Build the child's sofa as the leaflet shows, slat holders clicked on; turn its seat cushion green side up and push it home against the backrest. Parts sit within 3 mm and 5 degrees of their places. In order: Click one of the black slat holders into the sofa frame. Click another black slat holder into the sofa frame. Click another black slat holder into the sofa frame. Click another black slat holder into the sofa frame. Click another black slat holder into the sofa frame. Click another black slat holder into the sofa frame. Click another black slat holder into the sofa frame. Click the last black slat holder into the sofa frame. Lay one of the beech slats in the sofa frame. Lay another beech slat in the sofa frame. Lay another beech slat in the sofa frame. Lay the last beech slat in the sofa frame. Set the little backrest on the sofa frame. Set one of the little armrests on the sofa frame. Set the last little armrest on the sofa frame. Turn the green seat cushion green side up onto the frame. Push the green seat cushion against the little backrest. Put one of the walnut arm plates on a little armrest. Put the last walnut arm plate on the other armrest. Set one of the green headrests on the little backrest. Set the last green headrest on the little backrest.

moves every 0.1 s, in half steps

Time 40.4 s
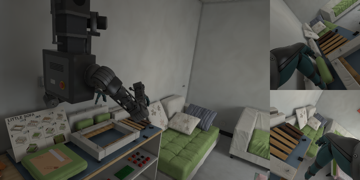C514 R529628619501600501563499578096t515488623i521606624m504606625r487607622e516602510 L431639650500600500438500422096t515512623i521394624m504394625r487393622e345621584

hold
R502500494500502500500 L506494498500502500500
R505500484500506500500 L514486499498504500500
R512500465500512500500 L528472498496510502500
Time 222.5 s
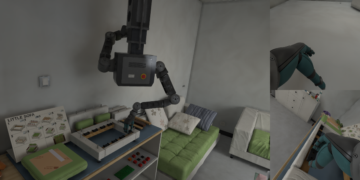C514 R503681601500600500438500421040t516519624i523574625m506574625r490543556e601614643 L495488768432555548460527412096t515512623i521394624m504394625r487393622e442491682

R502526500
R500524500e496502496
R502522500
R502522500
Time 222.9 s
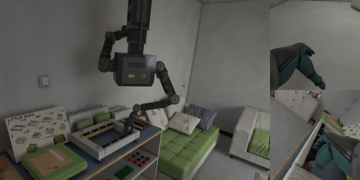C514 R504686601500600500438499421040t515518624i523573625m506573625r490543556e600615642 L495488768432555548460527412096t515512623i521394624m504394625r487393622e442491682

R502520500t502531492i499486497
R502518500t503533491i499485497m500486496
hold
hold
R502508502t501517497i499492499m500493499
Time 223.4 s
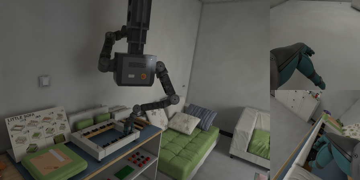C514 R504687601500600500438499421040t516518624i524573625m506573624r490543556e600615642 L495488768432555548460527412096t515512623i521394624m504394625r487393622e442491682

R502502502t499500500i499500500m499500500
Rt500498500i500502500m500502500
Rt500496500i500504500m500504500
Rt500493500i500507500m500507500r500499502
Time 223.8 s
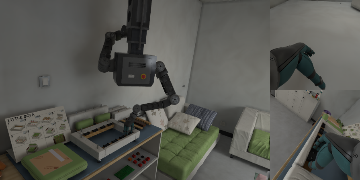C514 R504687601500600500438500421045t516516624i524576625m506576625r490543556e600615643 L495488768432555548460527412096t515512623i521394624m504394625r487393622e442492682

Rt500494500i500508500m500508500r500498506
Rt499495500i500505500m500505500r500497507
Ri500501500m500501500r500498506
Rt499499500r500500505
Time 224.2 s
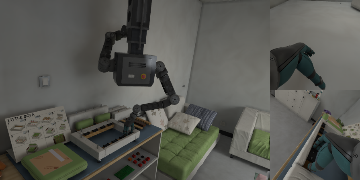C514 R504687601500600500438500421058t515510624i523583625m506582625r490540562e600615643 L495488768432555548460527412096t515512623i521394624m504394625r487393622e442491682

R500494500t499500500r500500503
R500484500r500500502
R504468504500502500500t500502500r500500501
R507450515500508500500
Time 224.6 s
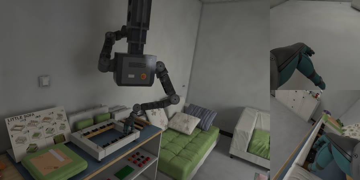C514 R504684602500600500438500422057t514510624i523582625m506582625r490540565e601614642 L495488768432555548460527412096t515512623i521394624m504394625r487393622e442491682

R514442531500514500500t501506500i500495500m500496501
R523442548500522500500t500501500i500499500m500499501
R532454564500530498500t501511499i500495499m500495499r500500499
R537470577500536498500t500503500i500498500m500498500r500500501
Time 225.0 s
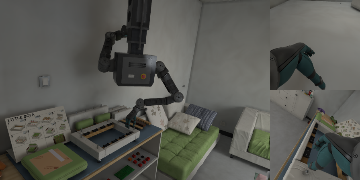C514 R508673610500600500427500431050t515514624i523579625m506579625r490540566e610608644 L495488768432555548460527412096t515512623i521394624m504394625r487393622e442491682

R538488585500540500500t501511499i500494500m500494499r500500499
R540498587502540500500t500498501i500500501m500500501r500500501
R542502587502540500500i500501500
R540504587500540500500
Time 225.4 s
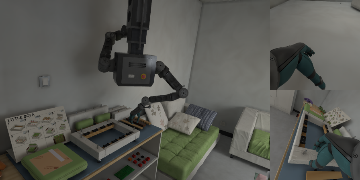C514 R516671628500600500411500454043t515519625i523576626m506577625r490540566e621598650 L495488768432555548460527412096t515512623i521394624m504394625r487393622e442491682

R540506587500542500500m500501500
R540506587500542500500
R540506587502542500500
R540506589502540498500
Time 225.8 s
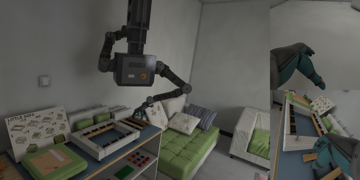C514 R523672643500600499403500478046t515517625i523577625m506577625r490540566e629587655 L495488768432555548460527412096t515512623i521394624m504394625r487393622e442491682

R540506587502540498500
R540506587502542500500e518460495
R542506587500542500500e515464489
R542506585500540500500e513468487
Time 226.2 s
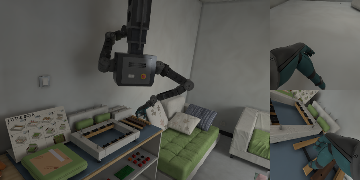C514 R532673663500600499400500510046t515517625i523577625m506577625r490540566e633579656 L495488768432555548460527412096t515512623i521394624m504394625r487393622e442491682

R540506587502540498500e509476485
R540506587502542498500e505484478
R540506587502542498500e502490474
R540506587502542500500e500496472
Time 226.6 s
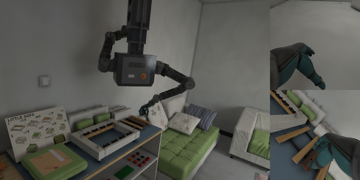C514 R540674680500600499407500537046t515517625i523577625m506577625r490540566e635575653 L495488768432555548460527412096t515512623i521394624m504394625r487393622e442491682

R540506587502540500500e494504472
R540506587500540500500e492512471
R540506587500540498500e490518473
R540506587500542498500
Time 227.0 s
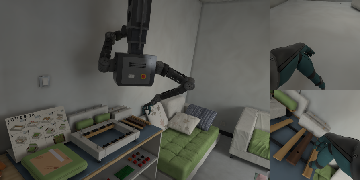C514 R547675696499600499419500559046t515517625i523577625m506577625r490540566e634576648 L495488768432555548460527412096t515512623i521394624m504394625r487393622e442491682

R540504587502542498500
R540504587502542500500
R540506587500540500500
R540506587500540500500
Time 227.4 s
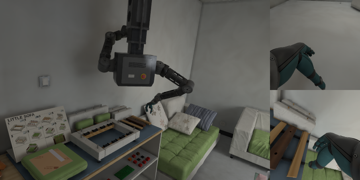C514 R556676716500600499442500582046t515517625i523577625m506577625r490540566e630583645 L495488768432555548460527412096t515512623i521394624m504394625r487393622e442491682

R538504587502540498500
R538504587502542498500
R538504587500542500500
R540504587500540500500
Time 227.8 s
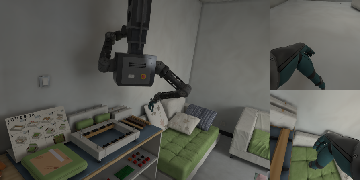C514 R564677733499600499468500595046t515517625i523577625m506577625r490540566e624593644 L495488768432555548460527412096t515512623i521394624m504394625r487393622e442491682

R540506587500540498500
R540506587502540498500
R538506587502542500500e458552535
R540504587500540500500e457548543
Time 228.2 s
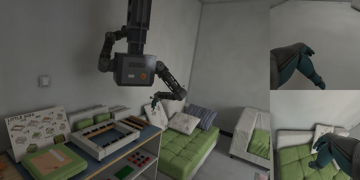C514 R572678751499600500496500600046t515517625i523577625m506577625r490540566e616604650 L495488768432555548460527412096t515512623i521394624m504394625r487393622e442491682

R538504587500540498500e453546549
R538504587500540498500
R537506581500538498500
R533504574500534498500
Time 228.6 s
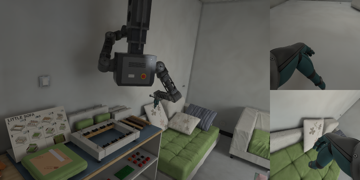C514 R580679768499600499524501597046t515517625i523577625m506577625r490540566e606612660 L495488768432555548460527412096t515512623i521394624m504394625r487393622e442491682

R526502558502528498500
R517502539502520500500
R511502521500512500500
R505500510
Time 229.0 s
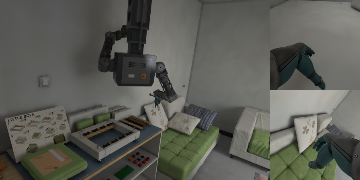C514 R584679777499600500537500593046t515517625i523577625m506577625r490540566e600616667 L495488768432555548460527412096t515512623i521394624m504394625r487393622e442491682

hold
hold
hold
B500501500
B497505500
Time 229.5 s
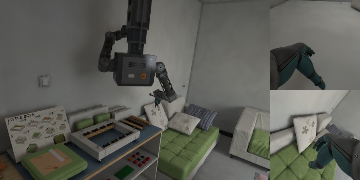C514 R584679778499600500539501592046t515517625i523577625m506577625r490540566e600616668 L495488768432555548460527412096t515512623i521394624m504394625r487393622e441491682

B491513500
R498502496 B484523500
B478533500
B473541500
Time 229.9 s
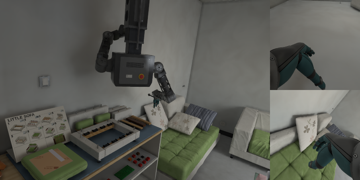C514 R578679770499600500538500592046t515517625i523577625m506577625r490540566e594616660 L489488760432555548460527412096t515512623i521394624m504394625r487393622e436491674

B468548500
B465553500
B462557500
B460559500
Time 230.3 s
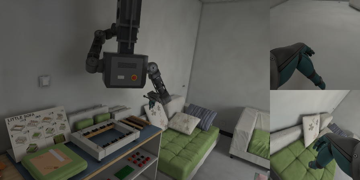C514 R565679754499600500538501592046t515517625i523577625m506577625r490540566e579616641 L476488744432555548460527412096t515512623i521394624m504394625r487393622e420491655

B459560500
B461559499
B463557500
B465552500
